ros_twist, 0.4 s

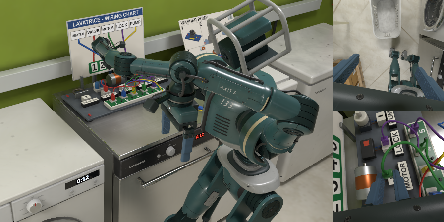R 221 -714 119, -57 -16 -81, -28 96 0, 19. L 418 295 447, 0 0 -100, 0 -100 0, 110. Base. Camera 825 1074 1081, -37 -77 -53, -92 39 8

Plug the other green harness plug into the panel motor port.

right_twist: {linear: {x: 0.000, y: 0.005, z: -0.051}, angular: {x: 0.00, y: 0.00, z: 0.00}}
right_gripper: {position: 0.000}
left_twist: {linear: {x: 0.000, y: 0.000, z: 0.000}, angular: {x: 0.00, y: 0.00, z: 0.00}}
left_gripper: {position: 0.110}
cmd_vel: {linear: {x: 0.000, y: 0.000}, angular: {z: 0.000}}
